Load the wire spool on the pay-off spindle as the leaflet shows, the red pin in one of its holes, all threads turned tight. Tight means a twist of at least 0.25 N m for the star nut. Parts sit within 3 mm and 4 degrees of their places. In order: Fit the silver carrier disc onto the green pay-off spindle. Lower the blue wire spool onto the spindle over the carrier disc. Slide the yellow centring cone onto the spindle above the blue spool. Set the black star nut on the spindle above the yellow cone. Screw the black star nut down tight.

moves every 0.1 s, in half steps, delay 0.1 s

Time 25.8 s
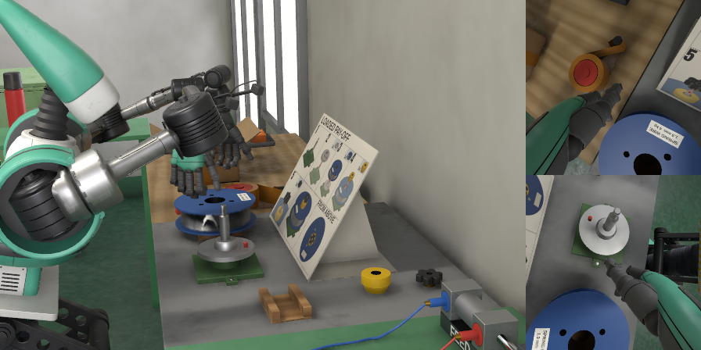C516 R462625662515582556480558421000t564596580i523581605m504584611r487578606l468569591e469571575 L473624702486582445479443421000t564404580i523420605m505416611r487422606l469432591e396598726

R496568501e513542505 L503560503
R498568500e516550502 L503548497
R502564502500500502500e513550505 L500536490
R504546509e504532509 L498524481500502500500
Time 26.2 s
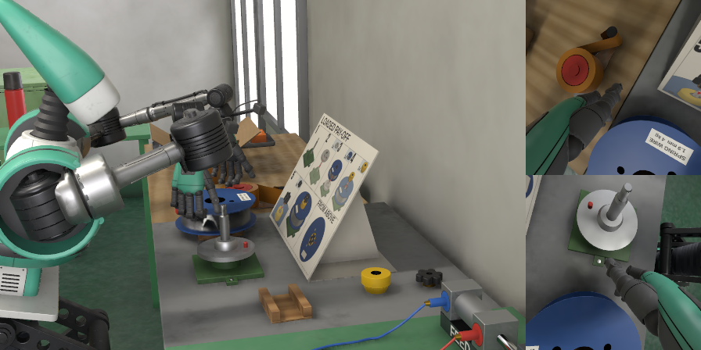C516 R461639663515582555479557421000t564596580i523581605m504584611r487578606l468569591e471579576 L474635702486582444479443421000t564404580i523420605m505416611r487422606l469432591e394602726

R505530515e501530515 L493524478
R505512522e496524520 L493518476
R505506524e493520521 L493520478
R506498520e494512517 L496512483
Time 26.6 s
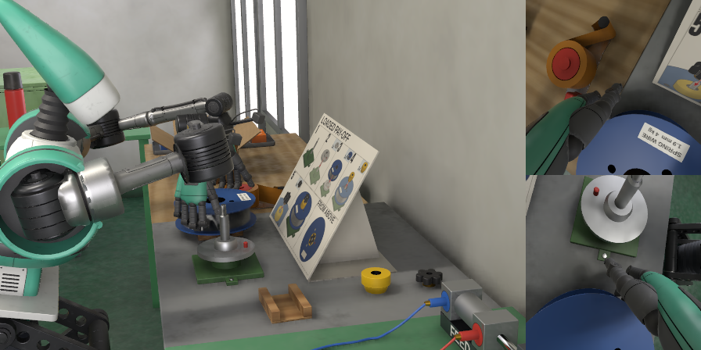C516 R462644667514582555479557420000t564596580i523581605m504584611r487578606l468569591e471586580 L473640698485582445479443421000t564404580i523419605m505416611r487420606l469432591e393603727

R501500513e495506511 L495510487
hold
Rl501497500
hold
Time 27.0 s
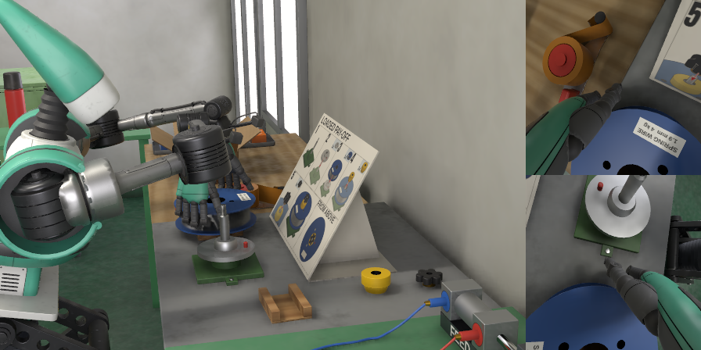C516 R462644668514582555479557420000t564596580i523581605m504584611r487578606l468571591e470587582 L472641697485582445479443421000t564404580i523420605m505416611r487421606l469432590e393603727

Ll500499501
Rl500497500
R503496503l500496500 L501500496l499499502
R503490503 L501496496
R502482500l501496499 L501486496
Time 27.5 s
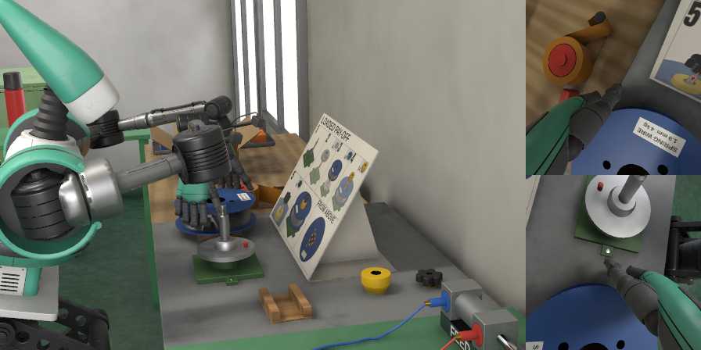C516 R462644668514582555479557420000t564596580i523581605m504584611r487578606l468570592e470587582 L472641696485582445479443421000t564404580i523420605m505416611r487421606l468431591e393603726

R502468500l501495498 L499474496
R502452492l501494498 L500456490
R499434479 L501438478l501501499
R495418460l501491497 L499418461m501504499r500505498
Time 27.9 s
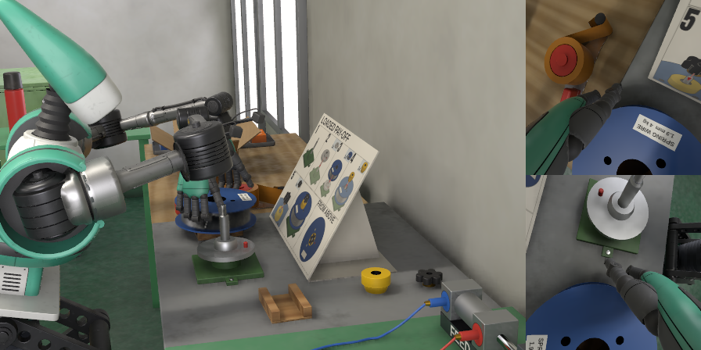C516 R463640668516582555480557420000t564596580i523583606m504584611r487579606l468574594e470585581 L472638695484581444479441422000t564404580i524414607m504412612r487417607l468431592e394603726

R493408441i500496498l501490496e505442450 L498406444i499507498r500506498e535472491
R494404429i500494497e503436439 L497404432i499508497m501507499r500506498e540458488
R495408423l501490495 L498408426i499509497m501507499r500507498e538442486
R497408421499500504500i500493497l500489495 L499410424505496497500i499510496m501507499r500507497e539434482
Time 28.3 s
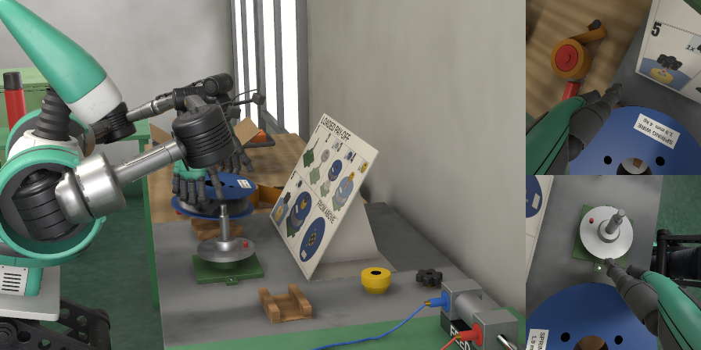C516 R463626658515581556480558421000t564596580i523584607m504584611r487579606l468573594e472576572 L473624685484581443479441422000t564404580i524413608m504412611r487418607l469432591e400599725

R500412418499496504500i500493496l500489494 L497412423505492497500i499510495m501508498r500507497e535428479
R502412416497494503500i500492496l500488493 L495414421505490497500i499510494r501507497e532422476
R504412417497492503500l500489493e498480463 L493414421505490497500i499511494m501508499e527414469
R502414416497492503500l500489493e485456429 L494416419505490497500i499511493r500506498e525410463
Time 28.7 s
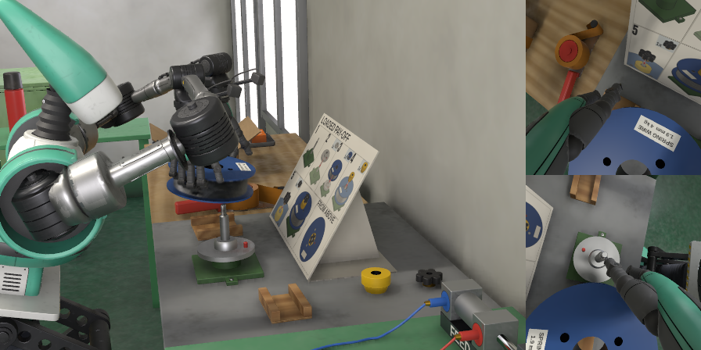C516 R464612643513581557484558420000t564596580i523581605m504584611r487579606l468570592e473570558 L473610670487581443483441421000t564404580i524416607m505414610r487421606l469432591e406586722

R504420417499492504500l500489493e477448421 L496420419503490497500i499511492r500506498e522410458
R509430416500494502500e471450418 L500434418503490497500i499512492m501508500r500506498l499499500e529428453
R513452415497496503500e478478423 L508452418i499512491e539450454
R521478417497498503500e486500425 L519480418503496497500l499498501e548468451
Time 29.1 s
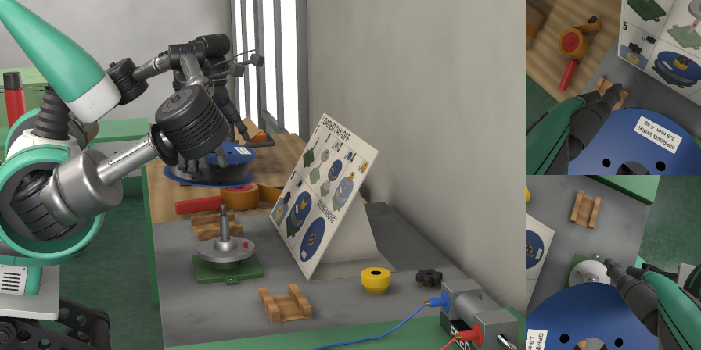C516 R467601627510581557489558420000t564596580i523579604m504584611r487579606l467569591e470563542 L473598655490581442488441420000t564404580i523418606m505416610r487422605l468433590e411571714

R528504420i500497499l500490494e494520429 L529502418
R528522429e497530434 L529522427503498497500
R522532439i500498500 L524532440m501507501r500504499l500497501
R514538458 L514538458i499511492m501506502r500503499
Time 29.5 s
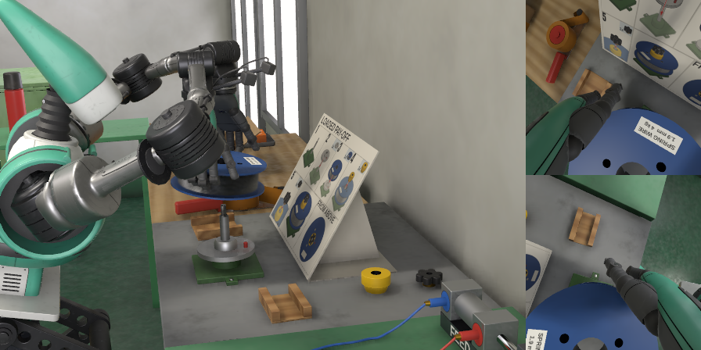C516 R473605612509581558490558419000t564596580i523579604m504584611r487579606l467568591e469567526 L479603640489581442489441420000t564404580i523418606m505416610r487423605l468433590e420567706

R503544476 L505544477l500496502
R498548491i500498500 L498548489
R497550497l501490494 L497548497
R496546499i500499500 L494544499m500506502r500502499
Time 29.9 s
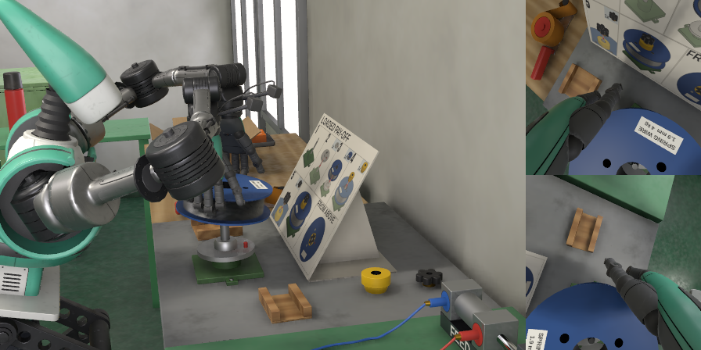C516 R475617608509581557490558419000t564596580i523579604m504584611r487579606l467568591e469573519 L481615636489581442489441420000t564404580i523418606m505416610r487423606l468432591e425571704

R496536499l500489494 L495536497
R494524499l500489494 L495524497l499496501
R494510499e502500502 L495510497i498512491m500506502
R496498499i500499499 L497496497
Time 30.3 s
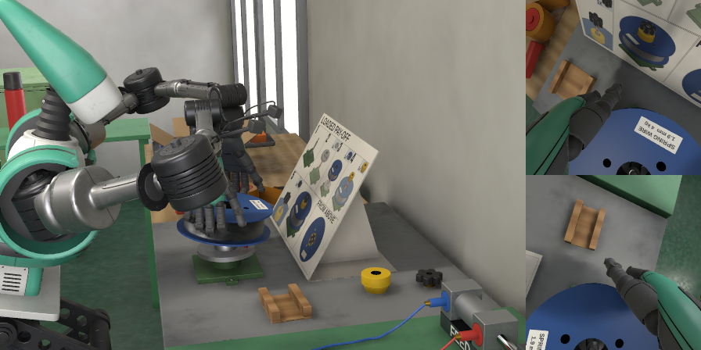C516 R475627608509581558490558419000t564596580i523579605m504584611r487579606l465568591e470578519 L481625636489581442489441420000t564404580i523418606m505416610r487422606l468432591e426575706

L497488497
Ri500499499l501489494 Lm501506503
Ri500500499 Ll500498502
Rl501488494 Li500513491r501502499
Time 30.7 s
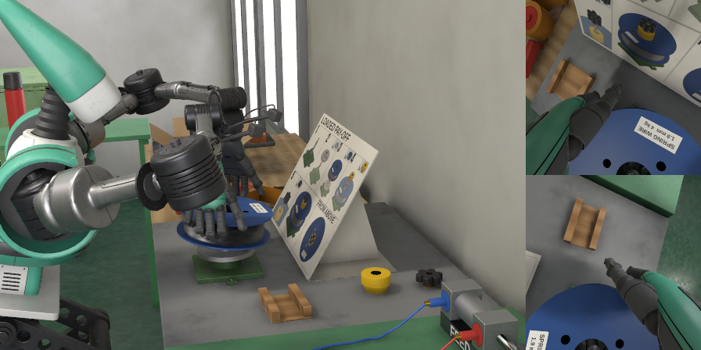C516 R475628607509581557491558419000t564596580i523580605m504584611r487579606l464568591e470578518 L481626636489581442489441420000t564404580i522418606m504416611r487422606l468431591e426576706

Ri501499499l501488493
R494482501 L497482497504498493500
R494484501498502502500i501499500l502489493 L495482497502498490500
R494484501498502498500 L493482496503496486500l500499501
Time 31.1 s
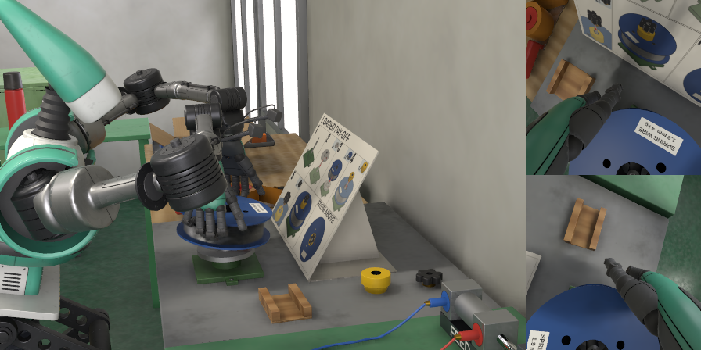C516 R475628607510581557491558419000t564596580i523580604m504584611r487579606l462567592e470578518 L481626636489581442489441420000t564404580i523419606m505416612r487422606l468430591e425576706

R491486502499500496500l502489492 L490484498504496484500m501506501r500502499
R491486502499500496500 L490484498502496482500
R492486500499500496500l502489492 L489484495502496480500
R492488500499502494500 L489484495502494480500i499512491l500500502
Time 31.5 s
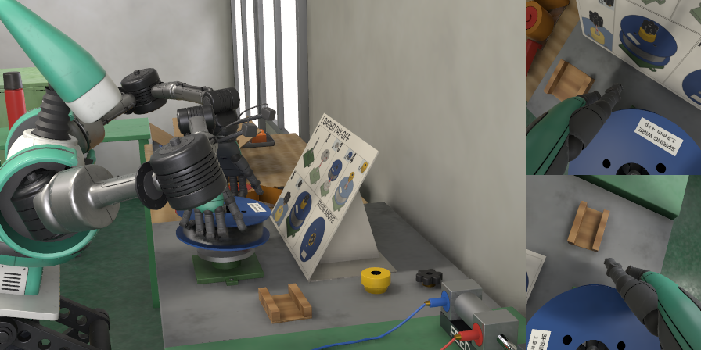C516 R475629607514581557497558419000t564596580i524580605m504584611r487579606l460565591e470577518 L480626636495581442486442420000t564404580i523419606m505416612r487422606l468430591e424576708

R492490500499502494500i499500500 L491486496502494480500m501505501
R494496501498502498500l504490492 L493494496r500501499e489486502
R496502501 L495500497e494490501
R496510501 L497508495504496491500m501505500l500501502
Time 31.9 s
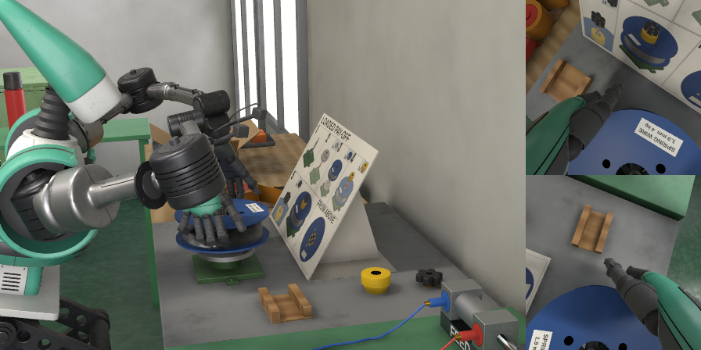C516 R474631607519579558502558419000t564596580i523580605m504584611r487579606l456564590e470578518 L479628636501582442484443420000t564404580i523419606m505416612r487422606l468430591e421576710

R496512501 L499512496
R496514501 L497516495m501504500
R496512501 L495514497
R494504501l505490493 L495504497r499502499l500501501
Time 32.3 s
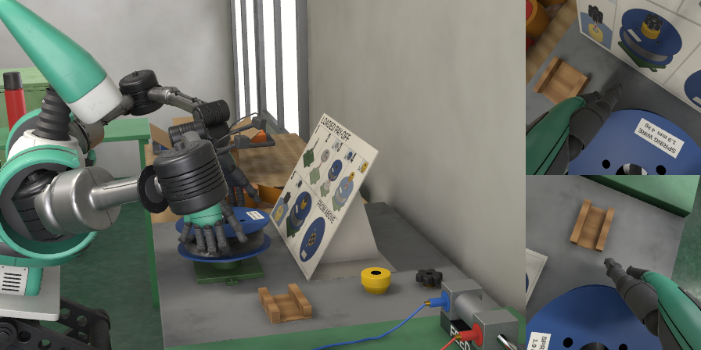C516 R475636607519580558502558419000t564596580i523580605m504584611r487579606l457564590e470579518 L480633636502582443483444419000t564404580i523420606m505417611r487422606l468431591e422577710

R493498503 L495502497
R495496503 Li499510492r500500499
Lm500502501l499498503
Rl502494497 L497498493m500501501r500499500
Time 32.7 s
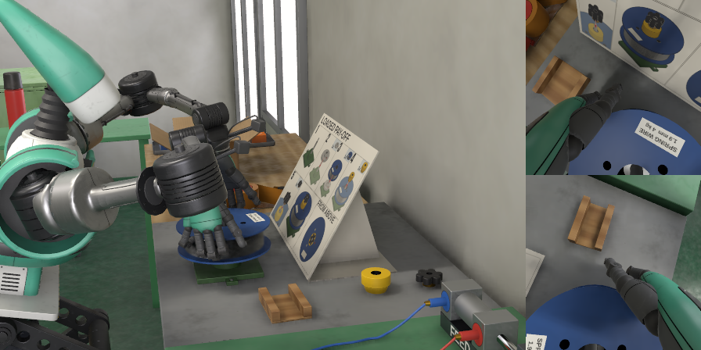C516 R474638607518580558502558419000t564596580i523580605m504584611r487579606l460561587e471581518 L479634636502583444483445418000t564404580i523421605m505418611r487423605l469434590e422578710

Rl502494496 Li499508492m500500501l499497504
Rl502495498 Lr500500501l499496504
R496488499l502495497 L498498498m501500501r500500501
R495488495l502496499 L499498506m501499501
R492488482e490492481 L500498518i500508493l500495504
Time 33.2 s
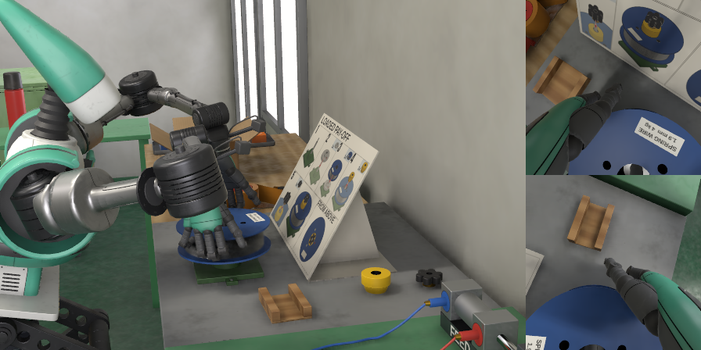C516 R474638607518580558501558419000t564596580i523580605m504584611r487579606l461560588e471581518 L479634636501583444483445418000t564404580i522421605m505417611r486422606l468433590e422578710

R489488467l502498500 L505496534m500499500l500494504
R488478460l503502501 L507480543m499499500
R491464467l504509503 L506458536i500504495l500498500
R503448476l504509503 L506446528501500496500i500495504l500502498
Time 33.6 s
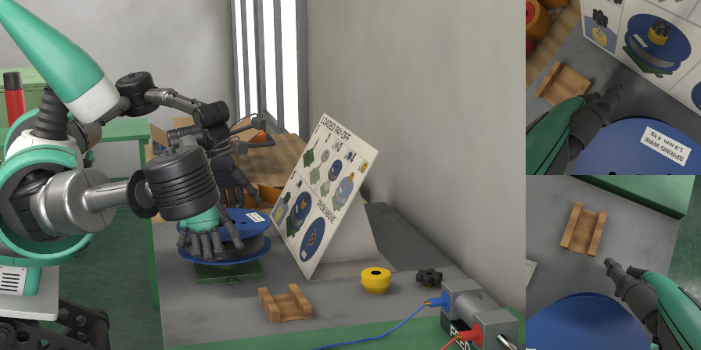C516 R473635601518580557499558419000t564596580i523580605m504584611r487579606l464560589e467580511 L480632642504582443483445418000t564404580i523428598m505416611r486422606l468428594e418578713

R518440484 L507440524501502496500i500492507l500503498
R540450485497486493500l502503501 L508446528505516487500l500502498e475484509
R566470482494460482500 L510460535510538474500e458494523
R583492478492442474500 L513474542512552464500
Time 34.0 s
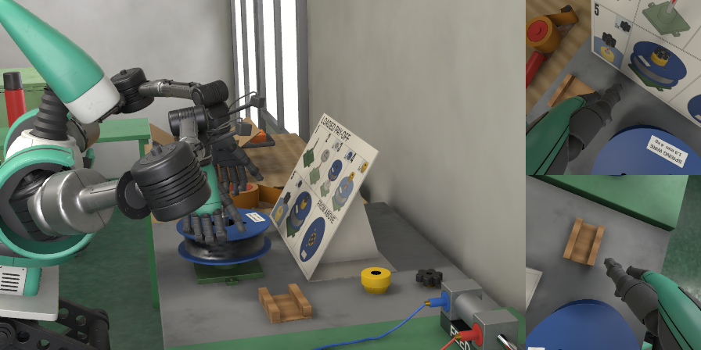C516 R476626598517580557502558418000t564596580i523580605m504584611r487579606l467568591e465578509 L481622647505583444478446419000t564404580i523421604m505416611r486422606l468431591e415576714

R592506476492442472500 L514482546513552462500
R594512476492446474500e481520467 L516484547513548462500
R596514476492446474500e480516469 L516484547512548464500
R596514476492446474500 L514484546512548464500
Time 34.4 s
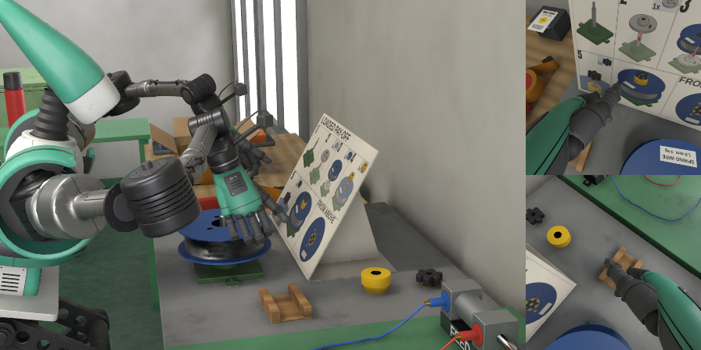C516 R494626594508581559542550425000t565596580i523580605m504584611r487579606l468568591e461583502 L484618656508586450440464429000t564404580i523420605m505416611r486422606l468431591e404580721

R594516474492446474500 L514484548512548466500
R594514476492448474500 L514484548512548466500
R596514476492448474500 L516484549512548464500
R596516476494448474500 L514486548512548464500
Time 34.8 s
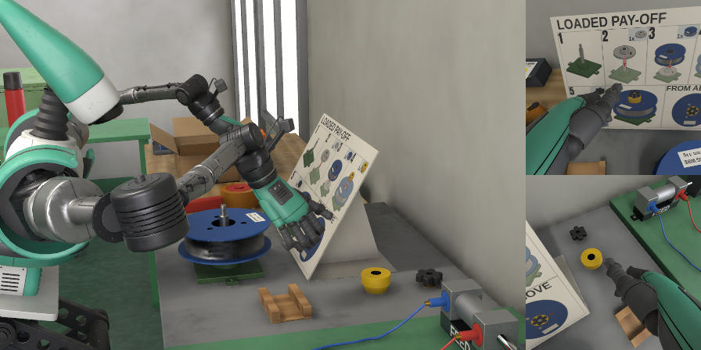C516 R512629589501583556575537445000t565596580i523580605m504584611r487579606l468568591e458587498 L488615665512588454413487452000t564404580i523420605m505416611r486422606l468431591e391586726

R594516476494446474500 L514484548512548464500
R594516476494446474500 L514484546512546466500
R595514478492446472500 L514486546511546468500
R593516480494448474500 L512490540509538471500
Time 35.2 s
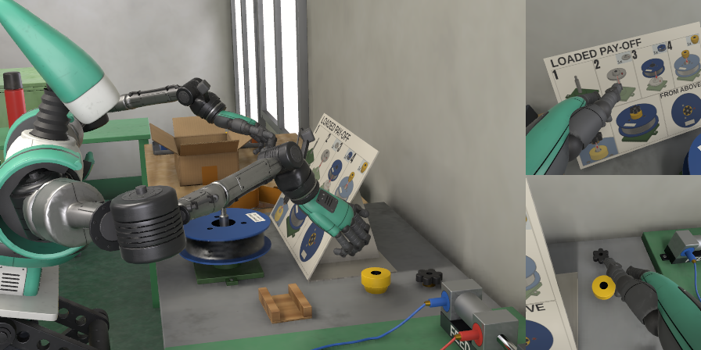C516 R531633585495585552595521476000t565596580i523580605m504584611r487579606l468568591e458591497 L491612675519588456402512483000t564404580i523420605m505416611r486422606l468431591e382592728

R589514479494450474500e523508524 L509492531507528479500
R576512482495458478500 L504494517505516487500
R554506488496470483500
R530506494498482489500
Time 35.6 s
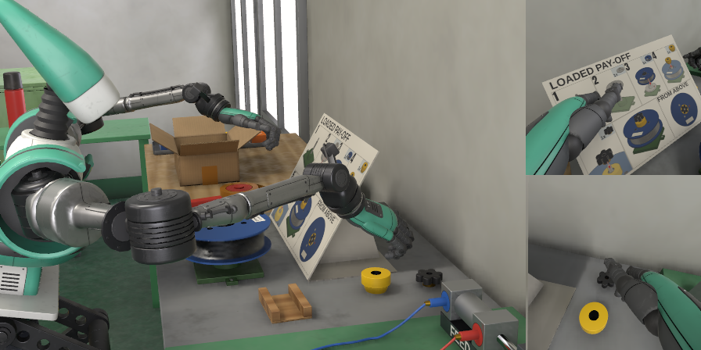C516 R550636581492589545599503511000t565596580i523580605m504584611r487579606l468568591e463593502 L493611682523587457404528505000t564404580i523420605m505416611r486422606l468431591e379593728

R513500499
hold
hold
hold
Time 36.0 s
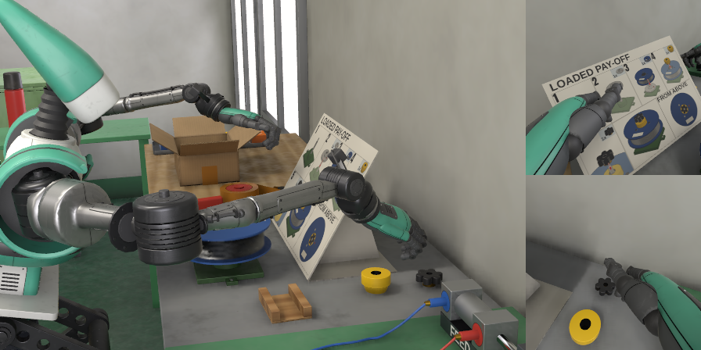C516 R552636580493589545599500517000t565596580i523580605m504584611r487579606l468568591e463594502 L493611682523587457404528505000t564404580i523420605m505416611r486422606l468431591e379594728

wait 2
Rt502498501i500501502
Rt511478514i500506511m501503503r500495499l500499499
Rt506447533i501516518m501506507r501480491l502491497
Rt478420541i501526513m501517512r502467475l506478487
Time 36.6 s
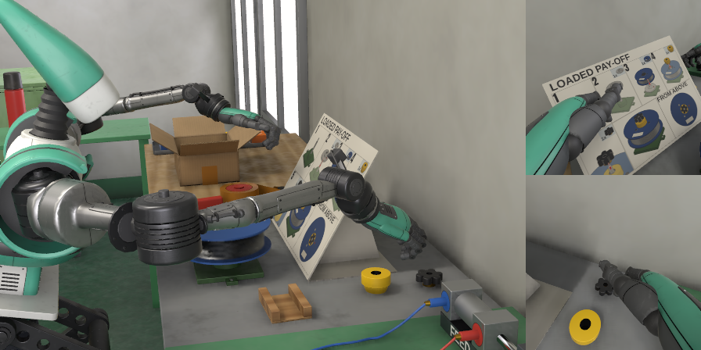C516 R552636580493589545599500516000t572583589i523585614m505586613r487575605l468567591e463594502 L493611682523587457404528505000t564404580i523420605m505416611r486422606l468431591e379594728

Rt443416528i501514507m501517510r503470466l508475476
Rt447445511i500503502m501510505r502484473l512484475
Rt470472498i500499501m501505502l506494483
Rt489490497i500502500r501499495l502498494
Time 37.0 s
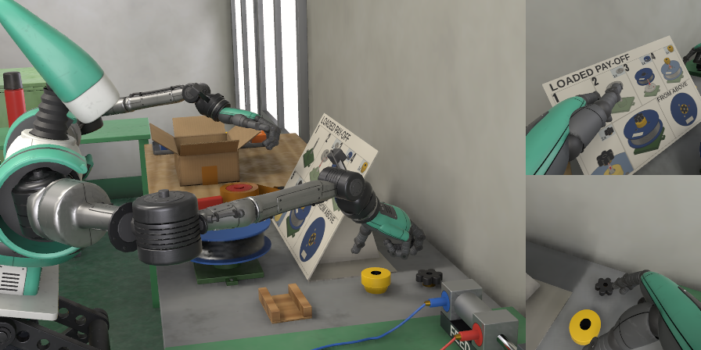C516 R552636580493589545599500516095t522494625i524604625m506604625r490541570l478541565e463594502 L493611682523587457404528505000t564404580i523420605m505416611r486422606l468431591e379593728

Rr500499498l501499497
hold
Rr500500499
R500500500t499508501i500497501m500497500
R499508504t499510501i500492501m500492500
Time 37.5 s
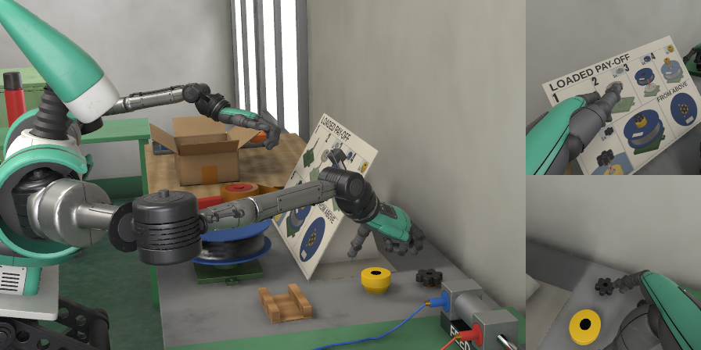C516 R552636580493589545599500516096t516488623i524606624m507606625r490540566l479539560e463594502 L493611682523587457404528505000t564404580i523420605m505416611r486422606l468431591e379593728

R498518510i500489501m500489500
R498534520t500505500i500495500m500495500
R498544528i500499500m499500500
R495550530i500499500m500498500
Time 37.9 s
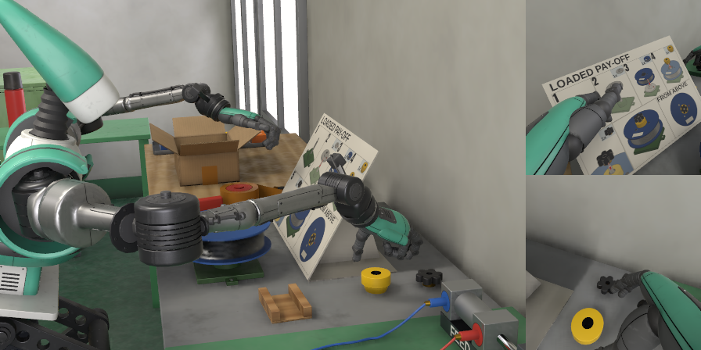C516 R552640582493589545599500516083t515498624i524596625m507597625r490540566l479539560e464595503 L493611682523587457404528505000t564404580i523420605m505416611r486422606l468431591e379593728

R496548528i500498500
R495542523
R498536520
R497526514
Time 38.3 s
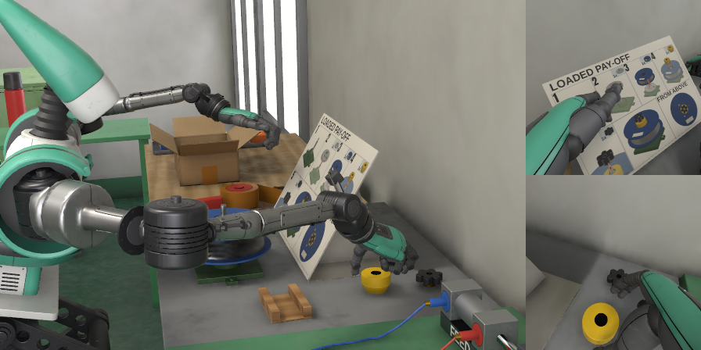C516 R551650588492589545599500516080t515500624i524594625m506595625r490540566l479539560e466598506 L493611682523587457404528505000t564404580i523420605m505416611r486422606l468431591e379593728

R498518508 L500500500
R499508504
hold
hold
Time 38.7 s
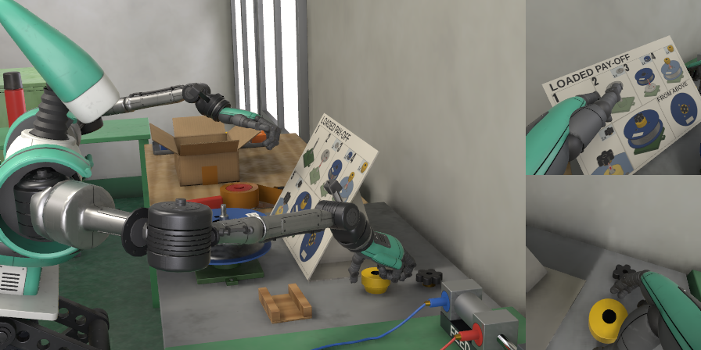C516 R551654590493589545599500516080t515500624i524594625m506595625r490540566l479539560e467599507 L493611682523587457404528505000t564404580i523420605m505416611r486422606l468431591e379594728

hold
Rt500507500i500495500m500495500
hold
Rt500506500i500495500m500495500
Rt500506500i500495500m500495500
Rt500506500i500495500m500495500
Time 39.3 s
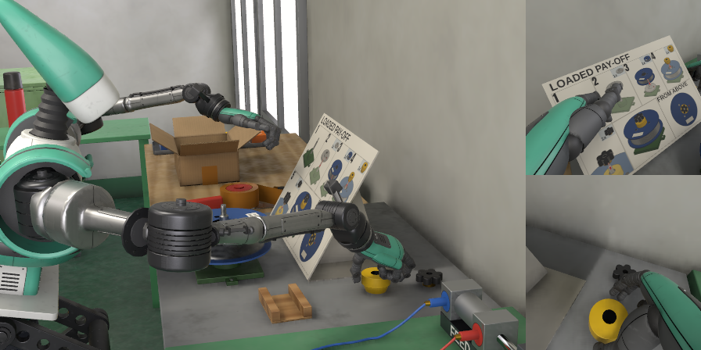C516 R551654590493589545599500516069t515506624i524589625m506590625r490540566l479539560e467599507 L493611682523587457404528505000t564404580i523420605m505416611r486422606l468431591e379594728

Rt500505500i500495500m500495500
Rt500505500i500495500m500495500
Rt500504500i500495500m500495500
Rt500504500i500495500m500495500
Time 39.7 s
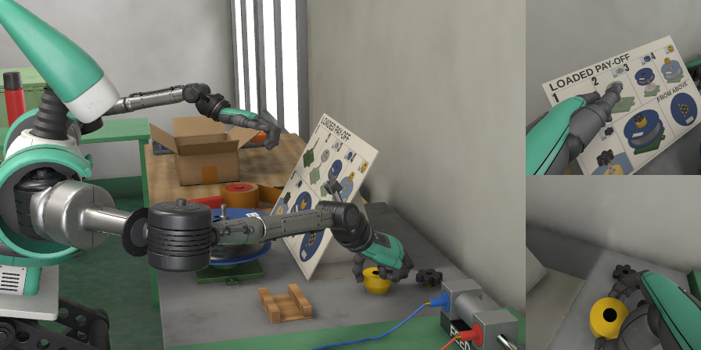C516 R551654590493589545599500516056t515512624i524583625m506583625r490540566l479539560e467599507 L493611682523587457404528505000t564404580i523420605m505416611r486422606l468431591e379594728

Rt500500501i500499500m500499500
Rt500507500i500498500m500498500r500500499l500500499
Rt501515498i500495499m500495498r500500497l500500497
Rt501518497i499492499m500492498
Rr500500497l501500497
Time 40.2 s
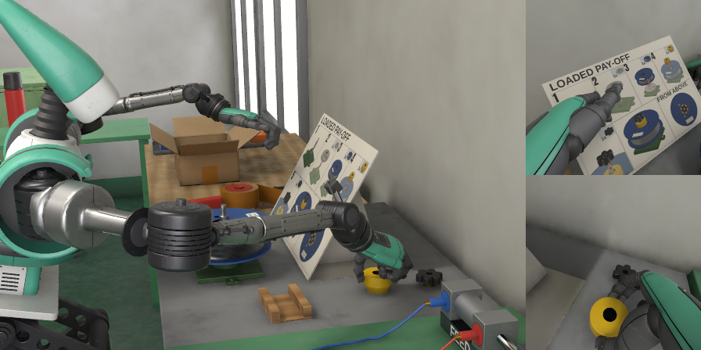C516 R551654590493589545599500516051t515515624i524581625m506581625r490540564l479539558e467599507 L493611682523587457404528505000t564404580i523420605m505416611r486422606l468431591e379594728

Rt501517497i499489499m500490498r500500497
Rr500500497l501501498
Rr500500497l500501498
hold
Ri499491499r500501497l500500498
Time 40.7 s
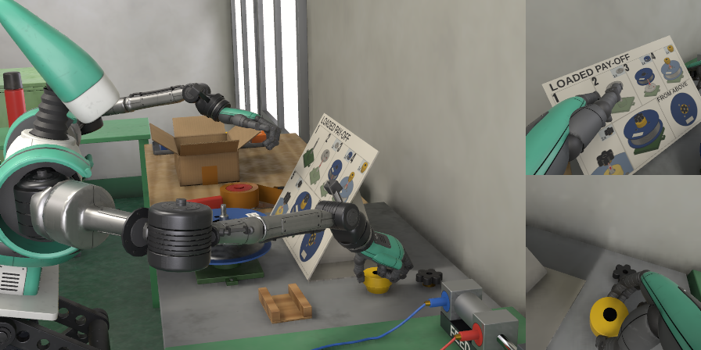C516 R551654590493589545599500516051t515515624i524580625m506580625r490540560l479540554e467599507 L493611682523587457404528505000t564404580i523420605m505416611r486422606l468431591e379594728

hold
R498490498t501518497l500501498
R499480494r499501498
R501460486
R503444476
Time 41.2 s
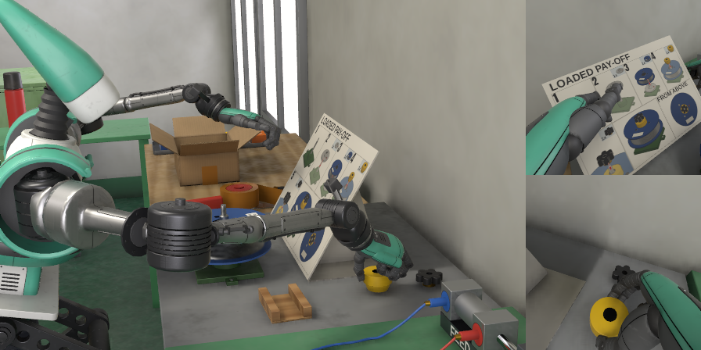C516 R551652589493589545599500516051t515515624i524580625m506580625r490541557l478541552e467599507 L493611682523587457404528505000t564404580i523420605m505416611r486422606l468431591e379594728

R501430469r500502499l500501499e487474483
R493430468500498500500
R472436477500492502500
R451444491500484502500
